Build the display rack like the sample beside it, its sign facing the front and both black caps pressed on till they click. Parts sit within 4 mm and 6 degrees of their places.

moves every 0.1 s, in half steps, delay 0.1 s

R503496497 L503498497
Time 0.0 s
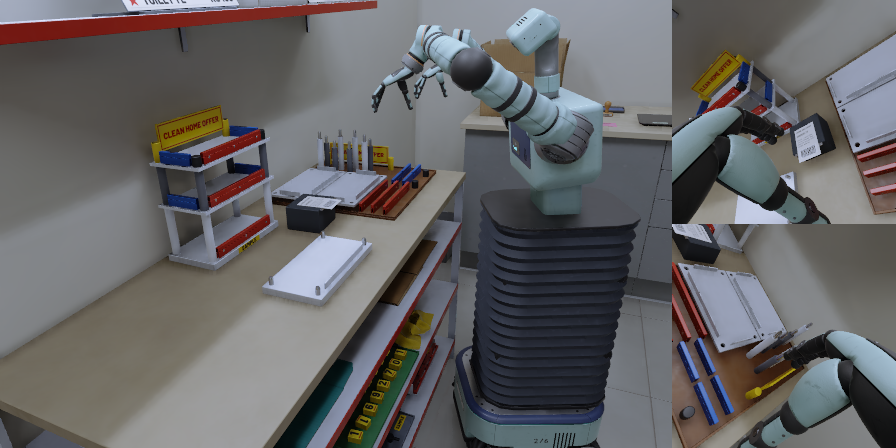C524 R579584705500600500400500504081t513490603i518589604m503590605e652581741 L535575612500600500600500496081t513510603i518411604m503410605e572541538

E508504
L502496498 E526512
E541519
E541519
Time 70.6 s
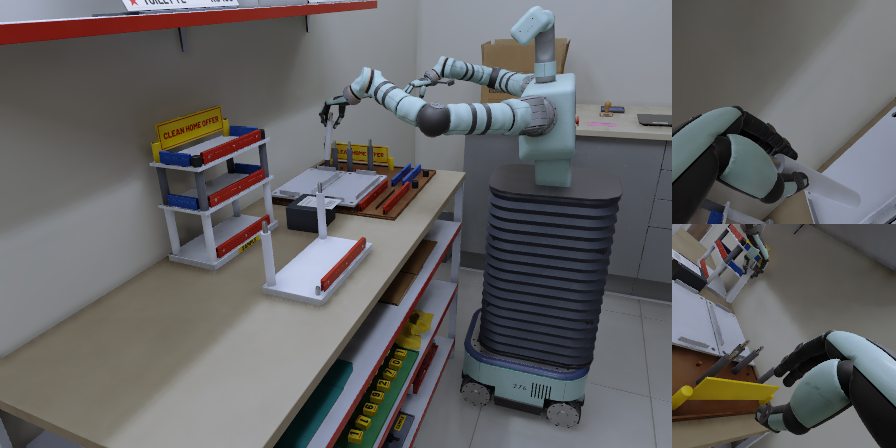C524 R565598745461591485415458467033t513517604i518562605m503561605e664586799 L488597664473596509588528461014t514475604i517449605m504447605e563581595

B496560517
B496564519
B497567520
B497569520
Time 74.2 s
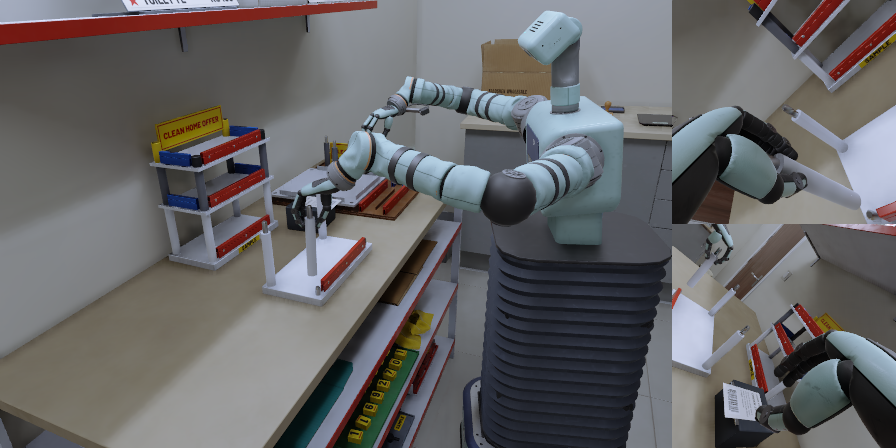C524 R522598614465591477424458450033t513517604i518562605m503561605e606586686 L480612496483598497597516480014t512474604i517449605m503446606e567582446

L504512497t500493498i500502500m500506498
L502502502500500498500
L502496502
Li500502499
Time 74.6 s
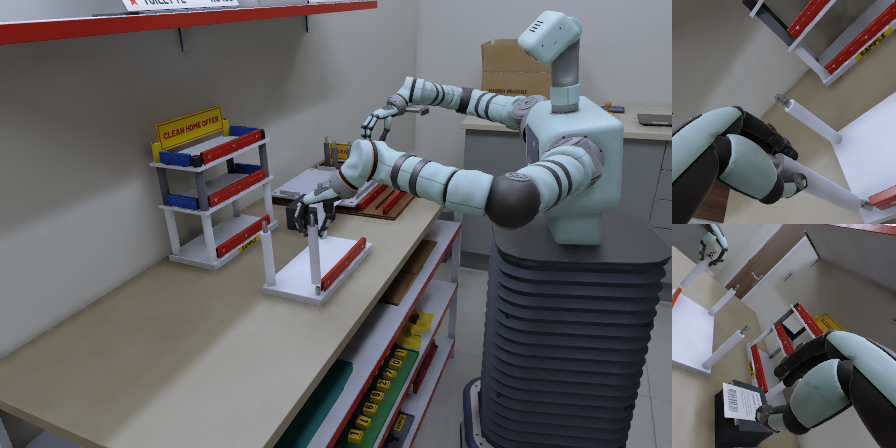C524 R522598614465591477424459450033t513517604i518562605m503561605e606586686 L481615495484599497597515480015t513475604i518449605m503446606e568583445

hold
hold
L502498502502500502500
L504502501506500501500
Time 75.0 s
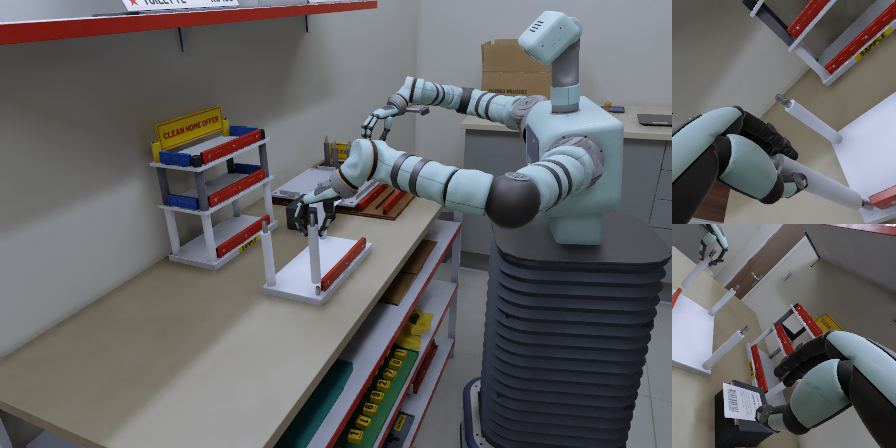C524 R522598614465591477424459450033t513517604i518562605m503561605e606586686 L481615495484599497597515480015t513475604i518449605m503446606e568582445

L506504499
L504506499502500500500
L502506500
L502506502
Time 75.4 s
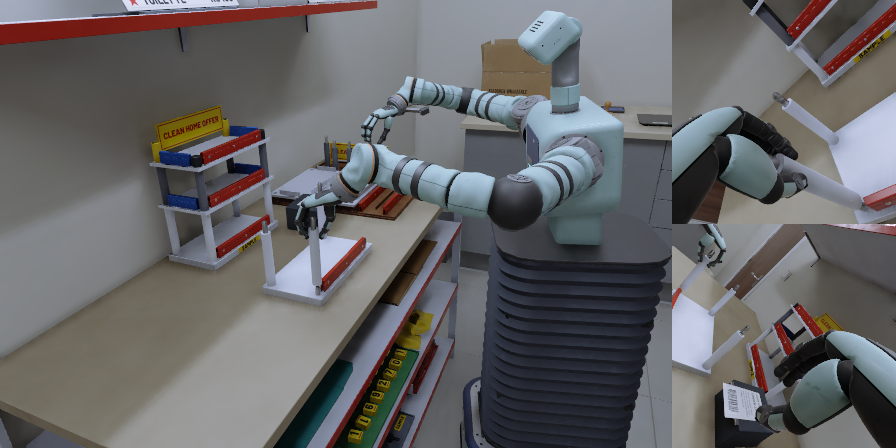C524 R522598614465591477424459450033t513517604i518562605m503561605e606586686 L481617495484599500597516481015t513475604i518449605m503446606e569583444

L502506502
L502506500
L504508499
L504508501t500491497i500503499
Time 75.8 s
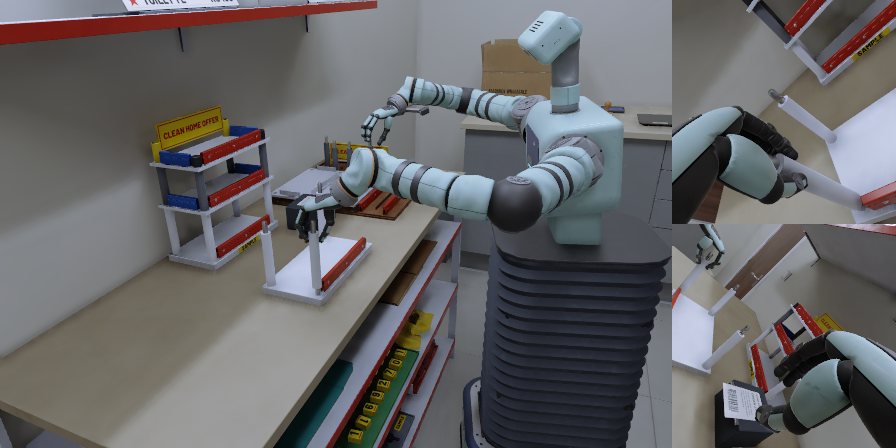C524 R522598614465591477424459450033t513517604i518562605m503561605e606586686 L481619495484599500597516481015t513475604i518449605m503446606e569584444

L502506502t500489497i500504499m501507497
L502506500t500488496i500505498
L502508500
L502506502
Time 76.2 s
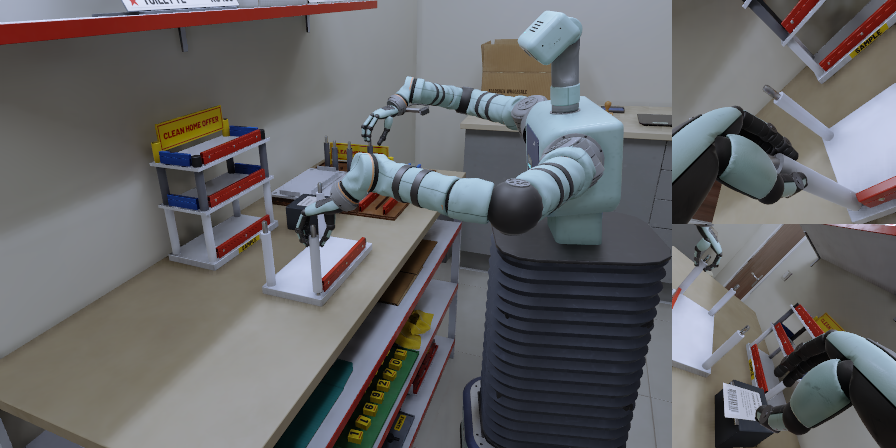C524 R522598614465591477424459450033t513517604i518562605m503561605e606586686 L481622495484599500597516481014t513474604i518450604m503446606e569585444

L502506502i499503499m501508497
L502508500
L504506499
hold
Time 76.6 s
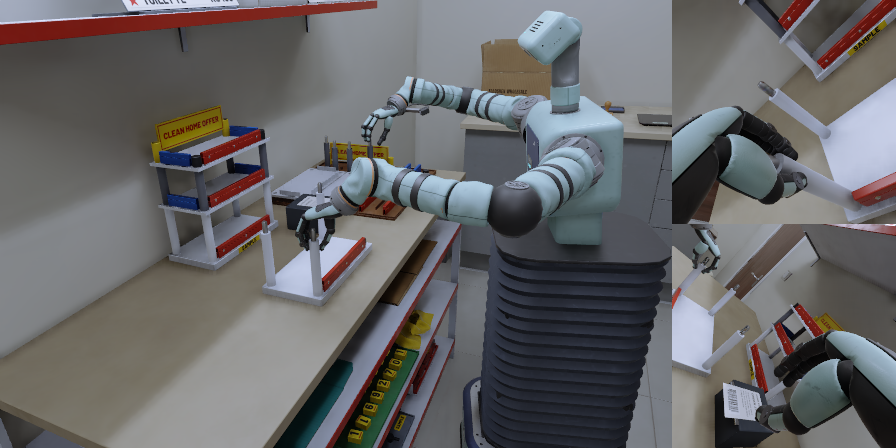C524 R522598614465591477424459450033t513517604i518562605m503561605e606586686 L481624495484599500597516481014t513474604i518450604m503446606e569586444

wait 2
Rt500502500i500497500m500497500 Lt500492498m500506498
Rt500504500i500495500m500495500 Lt500497499i500501500m500502499
Rt500504500i500495500 L502498500t500501500i500499500m500499500
Rt500502500i500499500m501500500 Lt500501500i500498500m500499500
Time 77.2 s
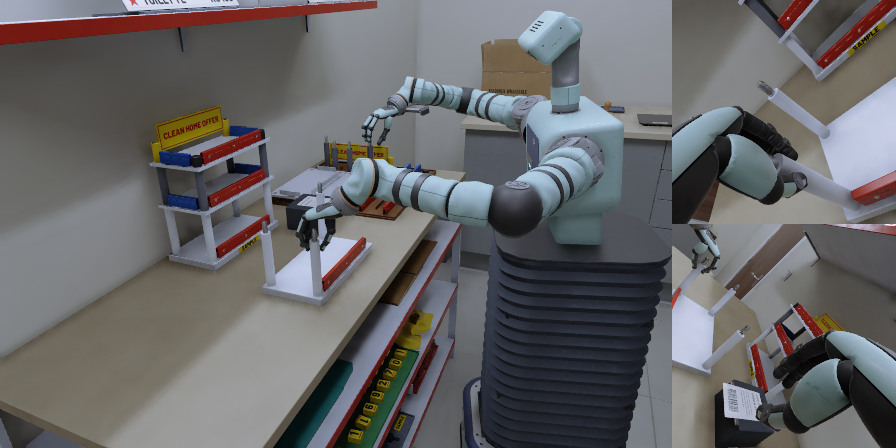C524 R522598614465591477424459450027t513519604i518559606m503558605e606586686 L481624495484599500597516481015t513475604i518449605m503446606e569586444

Rt500504499i500497499m500499499 Lt500502500i500498500m500498500
Rt500501500i500499500m500499500 L502496500t500502500i500497500m500498500
Rt500502500i500497500m500498500 Lt500506500i500494500m500493499
Rt500506499i500495499m500497500 Lt500506500i500493500
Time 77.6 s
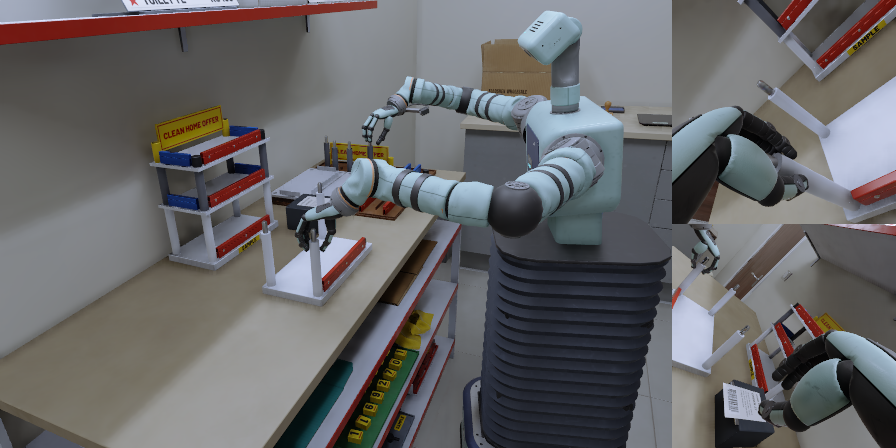C524 R522598614465591477424459450023t513522604i518556605m503557605e606586686 L481624495484599500597516481019t513477604i518447605m503443606e569586444

Rt501512497i500492498m500496499 L502496502i500493501m500496500
Rt500499500i500502500m500501500
hold
Rt499493502
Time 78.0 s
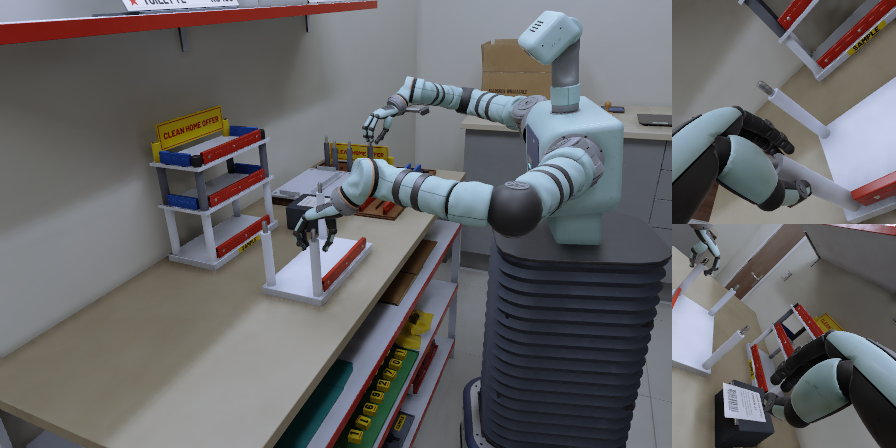C524 R522598614465591477424459450014t513527603i518552604m503555605e606586686 L481624495484599500597516481031t513482604i518439605m503438606e569586444

R502498500 L502492500
R498506500505498503500 L502480500
R490514502509494506500 L504464499
R482524503514490510500 L512442500500502500500
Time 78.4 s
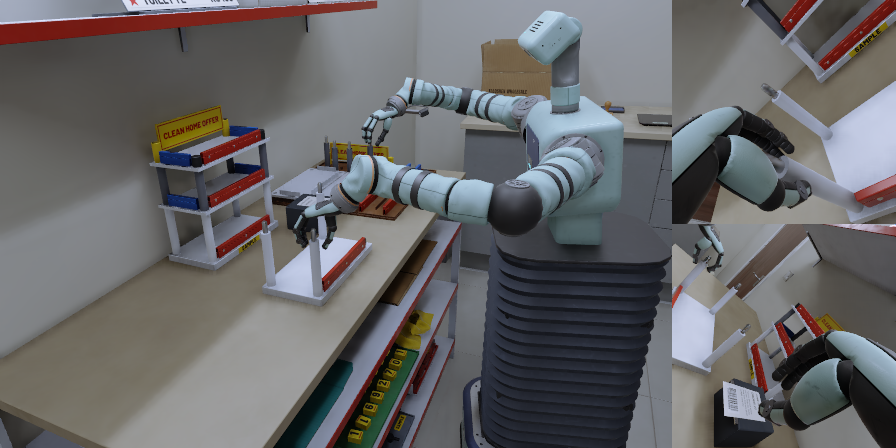C524 R521600614464591479426459448022t513522604i518556605m503557605e605587686 L481622495484599500597516481031t513482604i518439605m503438606e569586444

R476534504519486513500 L523428502500506498500
R474540505523486512500 L553452498499512494500
R474542505523486514500 L581482499500516490500
R472540505523484516500 L593494497500518488500
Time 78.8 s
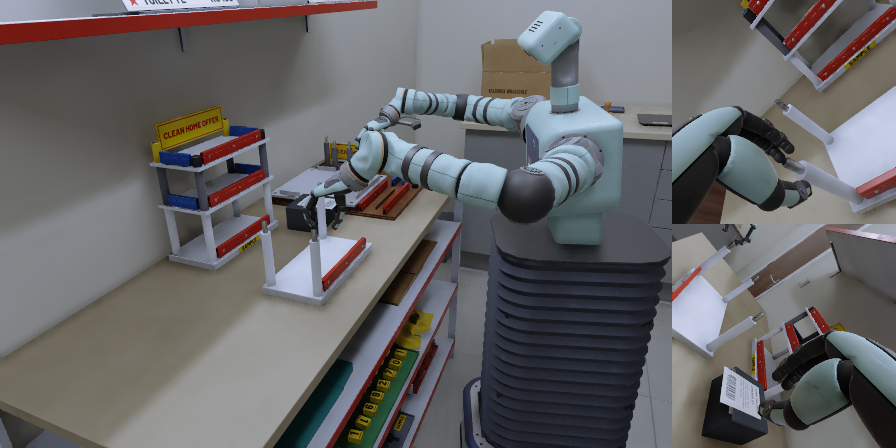C524 R515608616458590489435461434022t513522604i518556605m503557605e602591684 L489611495487599501596513474031t513482604i518439605m503438606e573579442

R472540505523484514500 L593496497497520486500
R474540505521486512500 L591498499497518486500
R476536504519488513500 L584498500500516488500
R482526503516490511500 L563498500500514490500
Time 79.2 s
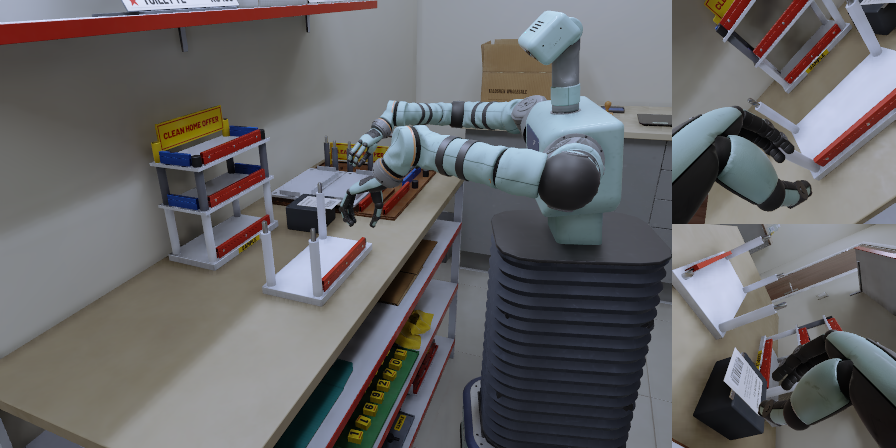C524 R508617617450586498448467421022t513522604i518556605m503557605e599597682 L509611495495600500592504462031t513482604i518439605m503438606e586572436

R491516504511494506500 L543498500500510492500
R496506503505498503500 L522498500
R500500500
hold
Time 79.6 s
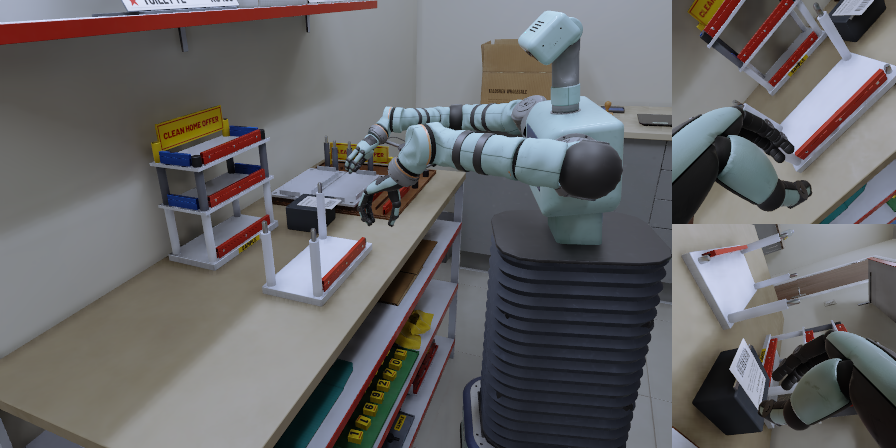C524 R505621618446584502452471417022t513522604i518556605m503557605e597599680 L517611495500600501590501456031t513482604i518439605m503438606e593567434

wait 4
L502498502
hold
hold
hold
B500498499
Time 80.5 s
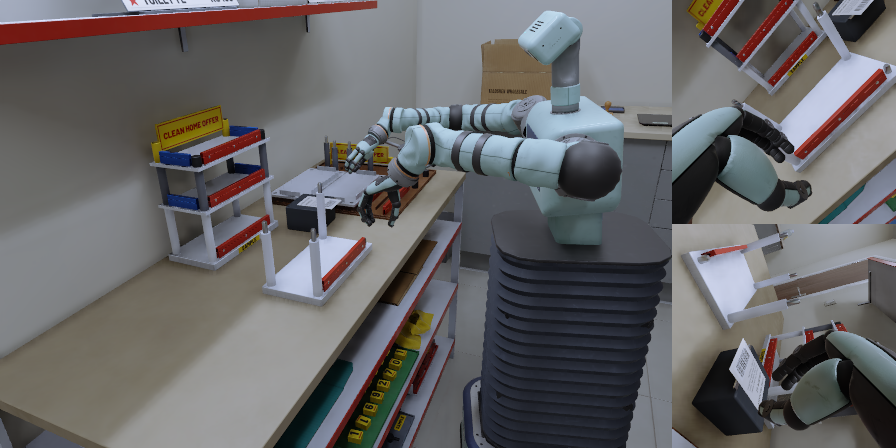C524 R505621618446584502452471417022t513522604i518556605m503557605e597599680 L517611495500600501590500456031t513482604i518439605m503438606e592567434

B498490495
B496479490
B494468486
B492459481
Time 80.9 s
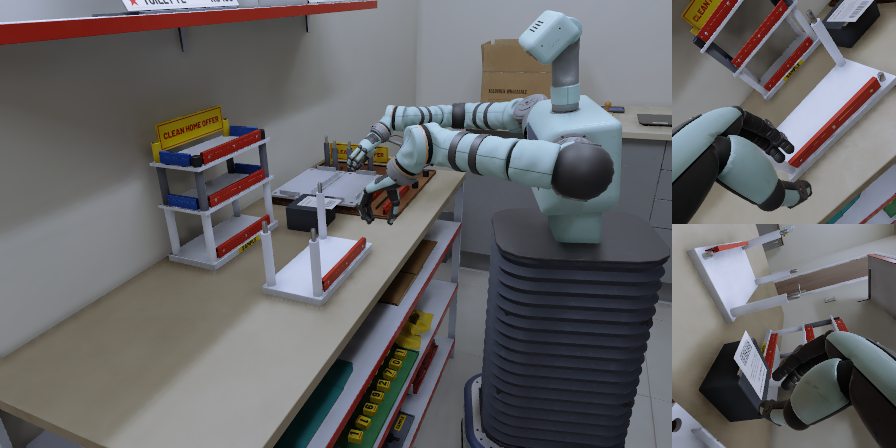C524 R509621625446584503450471418022t513522604i518556605m503557605e601599685 L517612502500600501589500454031t513482604i518439605m503438606e592567439

B490451477
L505496503 B488445474
B487441473
B487438471
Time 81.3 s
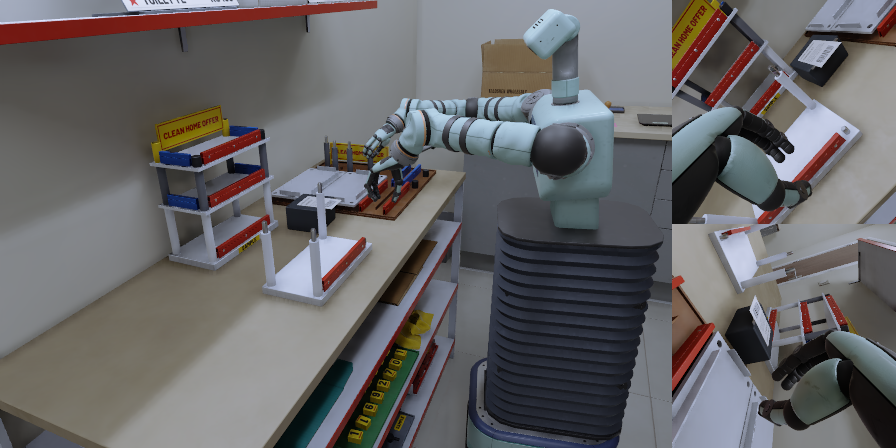C524 R524621658446584507444471422022t513522604i518556605m503557605e619599708 L523611534500600501585500448031t513482604i518439605m503438606e593567463

B487437470
B487438471
B487441473
B488446475
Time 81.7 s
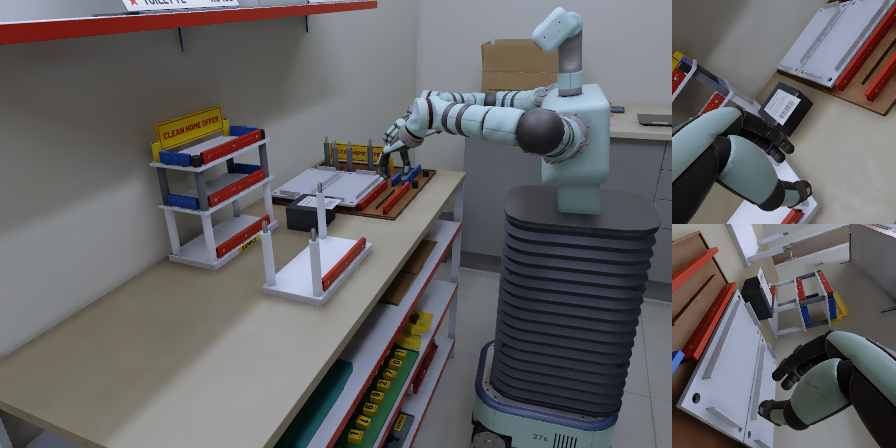C524 R545621694447584511438470427022t513522604i518556605m503557605e643599735 L533611571500600501580500440031t513482604i518439605m503438606e596567494

B490453477
B492461481
B494470486
B496480491
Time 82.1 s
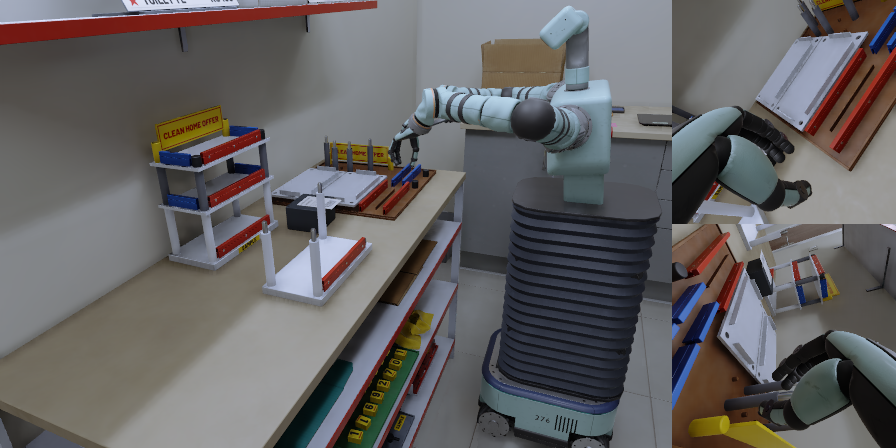C524 R562621719448584515433470432022t513522604i518556605m503557605e664599755 L543611597500600500576500435031t513482604i518439605m503438606e601567517

B498491496
hold
hold
R491504495507496501500 B500500500
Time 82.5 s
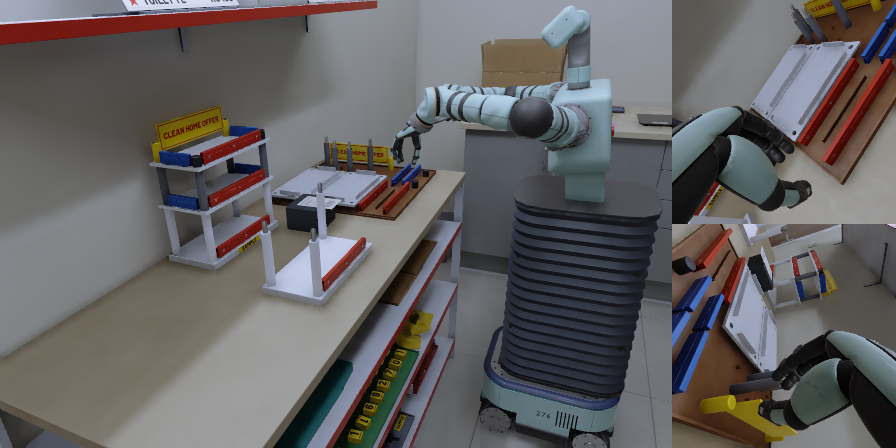C524 R565621723448584515432471432022t513522604i518556605m503557605e670599760 L544611601500600501576500434031t513482604i518439605m503438606e602567523

R486512502513492505500
R478520504521486507500
R468528502528484508500
R460530499531482509500
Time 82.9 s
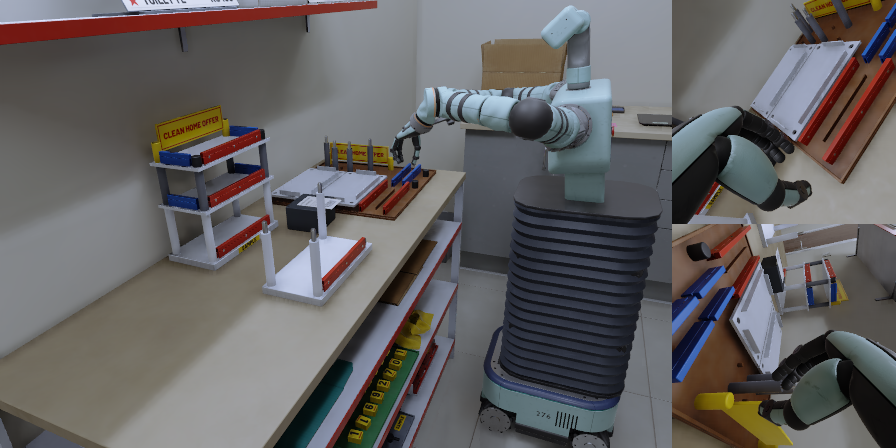C524 R560625724444580522439477424022t513522604i518556605m503557605e667601758 L545611602500600501576500434031t513482604i518439605m503438606e602567523

R459528498531482509500
R461528497531482509500
R466528499529482508500
R476522501521486507500
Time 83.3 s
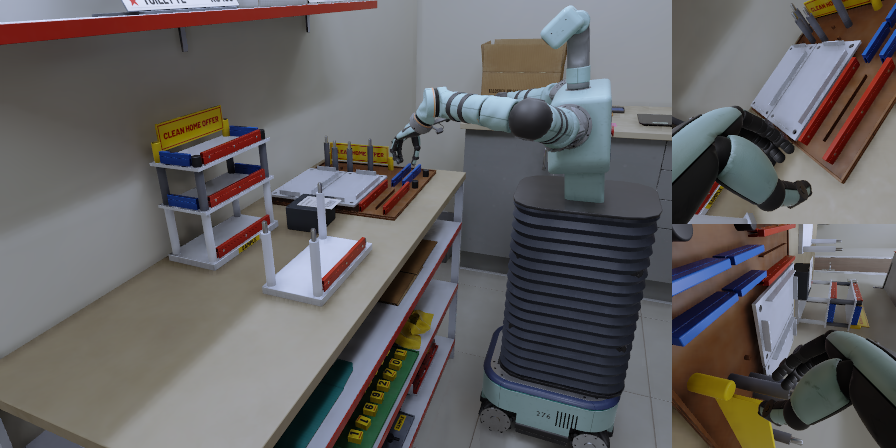C524 R550632723435569531452493413022t513522604i518556605m503557605e659604754 L544611601500600501576500434031t513482604i518439605m503438606e602567523

R485512501514492506500
R494504501508496503500
hold
hold
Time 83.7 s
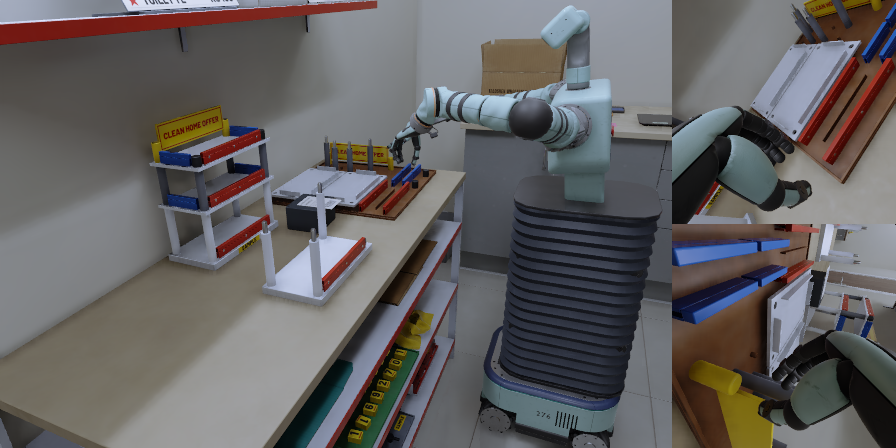C524 R547635724431564533457500410022t513522604i518556605m503557605e656606751 L544611601500600501576500434031t513482604i518439605m503438606e602567523

hold
hold
R501496502
R502496504
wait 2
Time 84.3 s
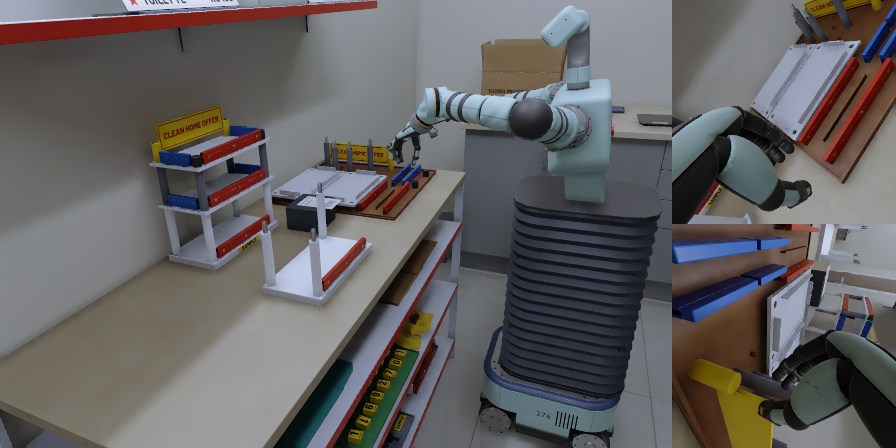C524 R546635724431564533457500410022t513522604i518556605m503557605e655606751 L544611601500600501576500434031t513482604i518439605m503438606e602567523

hold
R494508505
R483518510
R477524516
